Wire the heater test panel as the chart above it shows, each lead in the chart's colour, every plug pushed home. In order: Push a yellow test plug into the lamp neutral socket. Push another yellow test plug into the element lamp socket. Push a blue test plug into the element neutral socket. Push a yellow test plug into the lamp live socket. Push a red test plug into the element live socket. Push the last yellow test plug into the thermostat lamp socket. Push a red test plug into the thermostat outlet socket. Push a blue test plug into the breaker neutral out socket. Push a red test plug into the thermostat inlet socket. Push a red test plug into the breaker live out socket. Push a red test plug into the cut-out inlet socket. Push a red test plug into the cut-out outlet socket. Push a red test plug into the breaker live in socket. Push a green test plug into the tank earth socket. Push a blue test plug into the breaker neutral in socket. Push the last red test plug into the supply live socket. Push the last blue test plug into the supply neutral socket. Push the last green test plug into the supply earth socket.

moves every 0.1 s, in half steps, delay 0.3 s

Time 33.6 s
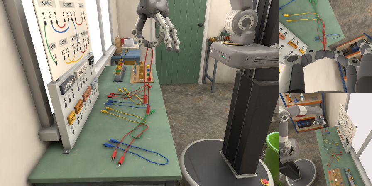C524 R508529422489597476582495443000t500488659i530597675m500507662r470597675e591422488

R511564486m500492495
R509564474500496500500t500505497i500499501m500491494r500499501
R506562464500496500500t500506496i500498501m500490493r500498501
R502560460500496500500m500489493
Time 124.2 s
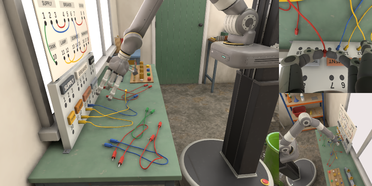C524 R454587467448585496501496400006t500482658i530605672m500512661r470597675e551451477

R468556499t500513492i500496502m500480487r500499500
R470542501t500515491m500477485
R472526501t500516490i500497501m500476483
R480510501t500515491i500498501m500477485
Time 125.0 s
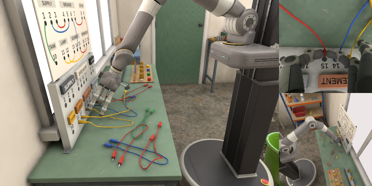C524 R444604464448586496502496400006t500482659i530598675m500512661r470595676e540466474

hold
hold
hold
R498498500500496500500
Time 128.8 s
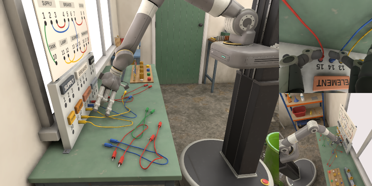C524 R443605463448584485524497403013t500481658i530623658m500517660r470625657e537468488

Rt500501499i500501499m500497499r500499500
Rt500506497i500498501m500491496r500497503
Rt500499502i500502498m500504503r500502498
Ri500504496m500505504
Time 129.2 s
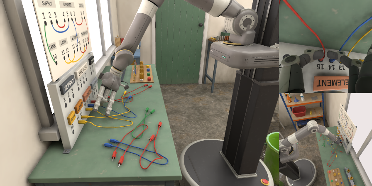C524 R443605463448584484524497403001t500485656i530623659m500509657r470624658e537468488

R494498502t500499502i500505496m500506504
R486498501t500504501i500504496m500498502
R484500499t500505500m500495500
R484500499t500501500m500494499
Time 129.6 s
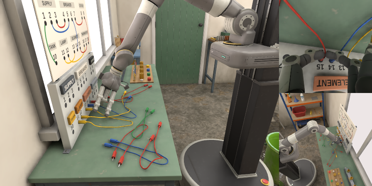C524 R443605463448584484524497403004t500485658i530621660m500512660r470624657e537468489

R480498499t500498500m500493499
R474496499t500506496i500498502m500487492r500497503
R470494499t500513492i500494505m500478484r500493506
R466492496t500519488i500493506m500470477
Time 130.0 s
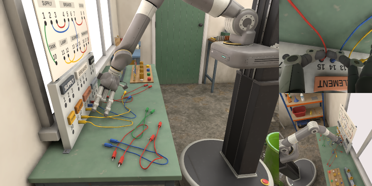C524 R442605463449584485523497403000t500488658i530624657m500511661r470625657e536470490

Ri500492506m500472479r500492506
R476494495t500516491i500492506r500492506
Ri500492506m500472481r500492506
Ri500492505r500492505
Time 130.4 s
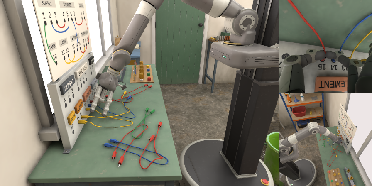C524 R440605464449585485523497403000t500489655i530619662m500509658r470619662e536471490

Ri500493504m500473481r500493504
R478494495t500509495i500500499m500481488r500500499
R484494495t500497500i500511493m500498497r500511492
R490494496t500488503i500513491m500511502r500515490
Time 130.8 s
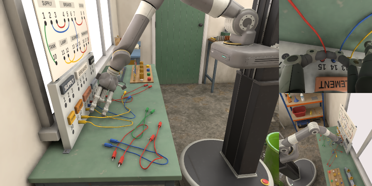C524 R440605464449584484524497403000t500490655i530609669m500509658r470609669e536471490

R500492496t500486503i500511492m500514502
R512486499t500485504i500508493m500515503r500508494
R524482503t500488504m500512502
R532470509t500495501m500503500
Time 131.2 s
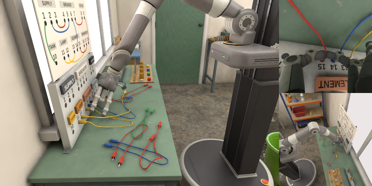C524 R440605463448584484524497403004t500485655i530618663m500512658r470620661e536470490

R531452513t500501500m500498500
R529440519500502498500t500503499
R529436527500504496500
R530442539502512490500
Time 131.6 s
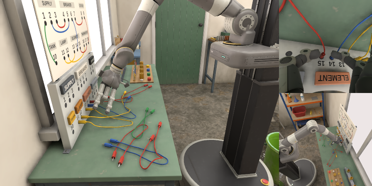C524 R445599464448584484524497403028t500473659i530624657m500525660r470624657e541461490

R532454547503522484500e536456498
R534470556503532474500e527468485
R537484564501542468500e517482485
R539492572500548464500
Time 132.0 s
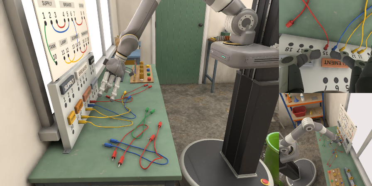C524 R452586472451586489517497401022t500476658i530624657m500522660r470624657e550450493

R539496574498548464500
R535498568494544466500
R531500557493538472500
R522500543495528480500
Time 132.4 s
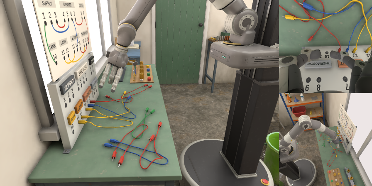C524 R461583486471596501484496401022t500476658i530624657m500522660r470624657e552448492

R513500529497518486500
R507500512498508492500
hold
hold
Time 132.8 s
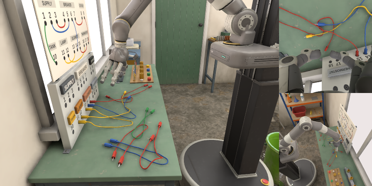C524 R468583497488599501460496409022t500476658i530624657m500522660r470624657e550449496

hold
R496500498502496506500
R490498494503492512500
R485494487507484522500
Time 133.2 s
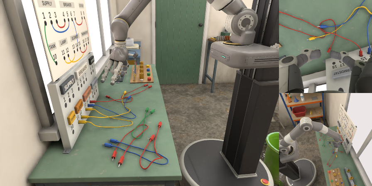C524 R468583498491600501458497409022t500476658i530624657m500522660r470624657e550450496

R479494483509478532500
R477502483508476536500
R475512485506478536500
R477528487503482530500
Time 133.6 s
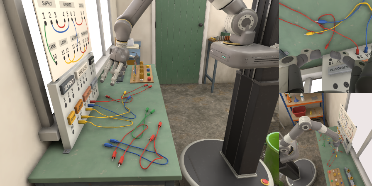C524 R465582496475597504469495405022t500476658i530624657m500522660r470625657e553446494

R480546489501488520500
R484562495502494510500
R488572499
R490568500
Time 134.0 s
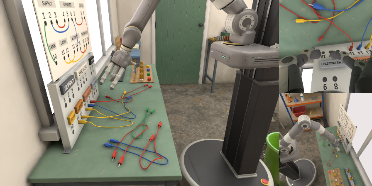C524 R459588493454589502483493402022t500476658i530624657m500522660r470625657e551448492

R492558502500500502500
R496542502
R498526500
R498512500
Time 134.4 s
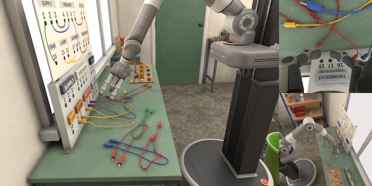C524 R457602493453588502484494402022t500476658i530624657m500522660r470625657e543458489

hold
hold
hold
R500506498t500499500m500499500
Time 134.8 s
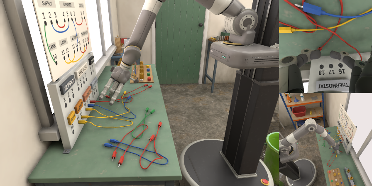C524 R456606493453588502484494402022t500476658i530624657m500522660r470625657e541461489

R498514498t500501499i500498502m500495498r500499501
R496520500t500499500i500501500m500499500r500500499
R496522500t500503499i500497503m500495498r500498501
R496522500t500502501i500501499m500501501r500500499
R496524500t500502499i500499501m500497499r500501499
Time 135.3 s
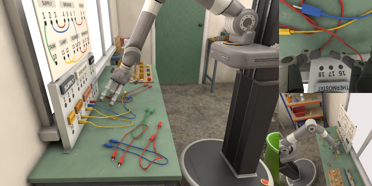C524 R456609493453588502484494402019t500476657i530624657m500519659r470624657e540463489

R498522500t500501500i500502498m500502501r500503497
R498520500i500501499r500503497
Rr500503497
R498506502r500504496
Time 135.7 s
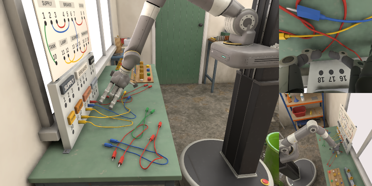C524 R455613492452588501484493402016t500478657i530624658m500518659r470623659e538467489

Rt500504501m500495500r500502498
Rm500495500
Rt500504501r500501499
Rt500503501m500495500
Rt500503501m500495500
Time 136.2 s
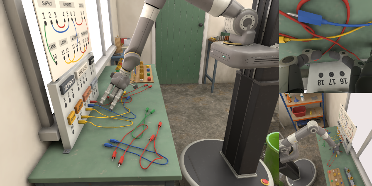C524 R455614493452588501484493402014t500480657i530625657m500518660r470624658e537468489

Rt500503501
Rt500503500m500495500
Rt500504500m500495500
Rt500504500m500495500
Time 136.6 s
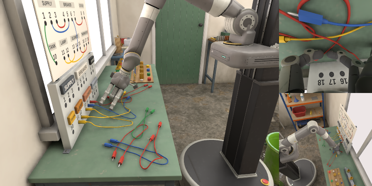C524 R455614493452588501484493401005t500484657i530625657m500512660r470624658e537468489

Rm500495500
Rt500504501m500495500
Rt500504500
Rt500504500m500498499
